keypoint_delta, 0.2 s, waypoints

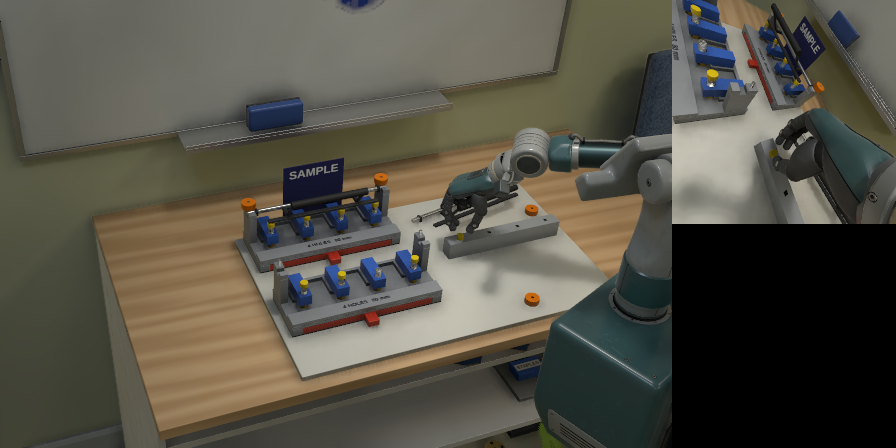R 299 1115 1498, 0 100 0, -90 1 44, 17, tips 15 31 124, 24 63 126, 6 63 126, -9 40 65, -22 39 59. Camera 1197, 3 60 80, 100 -4 0

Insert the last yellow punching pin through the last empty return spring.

R501511498503500501495499505t500500500i500500500m500500500r500500500l500500500
